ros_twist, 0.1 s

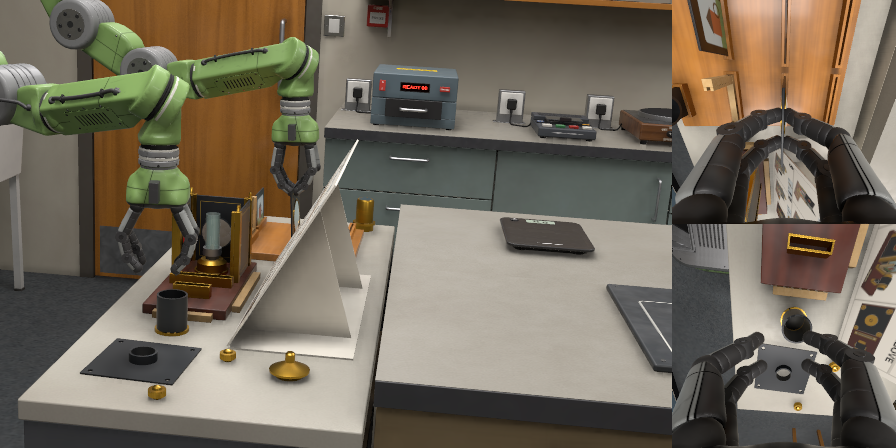R 485 -365 116, 0 0 -100, 99 13 0, 42, tips 19 -29 147, 18 29 147, -18 29 147, -18 -29 147. L 630 121 141, 5 0 -100, 100 -2 5, 0, tips 18 5 145, 18 -8 146, -18 -7 146, -18 5 145. Base. Camera 863 -1706 543, -8 97 -25, 99 9 6

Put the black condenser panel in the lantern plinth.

right_twist: {linear: {x: 0.000, y: 0.000, z: 0.000}, angular: {x: 0.00, y: 0.00, z: 0.00}}
right_gripper: {position: 0.042}
right_thumb: {thumb_x: 0.000, thumb_y: 0.000, thumb_z: 0.000}
right_index: {index_x: 0.000, index_y: 0.000, index_z: 0.000}
right_middle: {middle_x: 0.000, middle_y: 0.000, middle_z: 0.000}
right_ring: {ring_x: 0.000, ring_y: 0.000, ring_z: 0.000}
left_twist: {linear: {x: -0.008, y: -0.001, z: 0.046}, angular: {x: 0.00, y: 0.00, z: 0.00}}
left_gripper: {position: 0.000}
left_thumb: {thumb_x: 0.000, thumb_y: 0.000, thumb_z: 0.000}
left_index: {index_x: 0.000, index_y: 0.000, index_z: 0.000}
left_middle: {middle_x: 0.000, middle_y: 0.000, middle_z: 0.000}
left_ring: {ring_x: 0.000, ring_y: 0.000, ring_z: 0.000}
cmd_vel: {linear: {x: 0.000, y: 0.000}, angular: {z: 0.00}}
